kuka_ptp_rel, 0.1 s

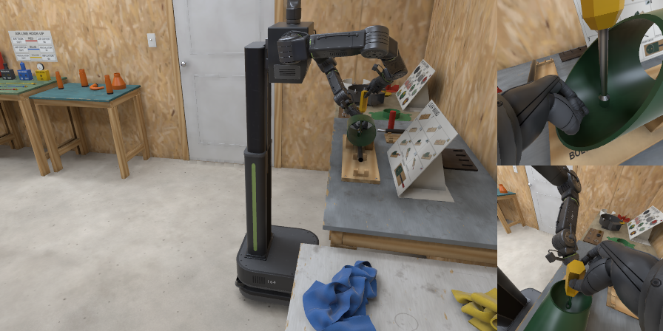R joints 99 13 -121 87 -22 48 134, 388 74 1140, -53 -2 -85, -3 100 0, 13, tips 12 23 104, 13 58 105, 5 38 52, -9 36 47, -19 36 42. L joints 34 56 -88 116 -10 -36 113, 384 110 943, 1 -51 -86, -100 2 -3, 0, tips 17 -37 68, 16 -32 101, 5 -36 63, -9 -34 55, -19 -32 50. Torso joints 923. Base. Camera 270 -1672 1595, -23 87 -43, 97 24 -3

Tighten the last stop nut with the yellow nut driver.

R: PTP_REL {A1 0.14, A2 1.01, A3 -0.25, A4 1.49, A5 0.36, A6 -2.10, A7 1.00}
R: GRIP(0.0)
R: SET_index({index_x 0.9, index_y -0.7, index_z -1.1})
